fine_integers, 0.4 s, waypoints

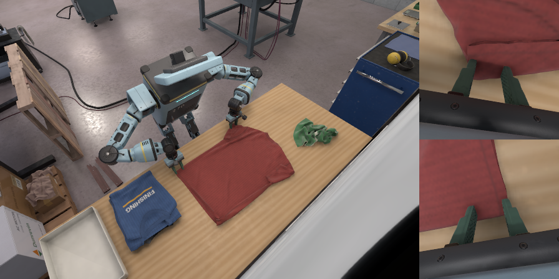R 375 -259 22, 31 0 -95, 0 -100 0, 40. L 322 253 23, 2 0 -100, 2 -100 0, 40. Base. Camera 1033 -492 1207, -49 36 -80, 62 78 -3
37521,-25933,2156,-31022,-50,-4896,4024,32198,25346,2270,-31391,-237,-245,3967,0,0,0

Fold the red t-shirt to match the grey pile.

37702,-25886,1762,-31005,-183,-4889,4024,32196,25347,1875,-31399,-238,-277,3967,13,-2,1
